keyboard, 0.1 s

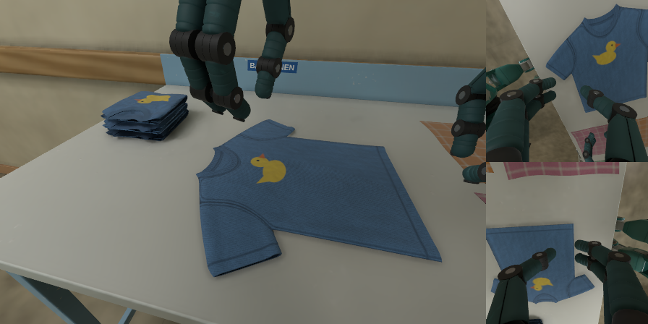R 224 118 172, 0 100 -1, -24 -1 -97, 28, tips 0 -25 144, 12 19 145, -12 19 145. L 3 62 196, 0 100 0, 59 0 81, 37, tips 0 29 145, 12 -24 146, -12 -24 146. Base. Head 14 35. Camera 1054, 0 58 81, 100 0 0

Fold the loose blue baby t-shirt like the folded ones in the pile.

R> f5 x7 index 0 2 1 middle 0 2 1 L> a2 f9 s3 q4 thumb 0 1 1 index 0 -2 1 middle 0 -3 1
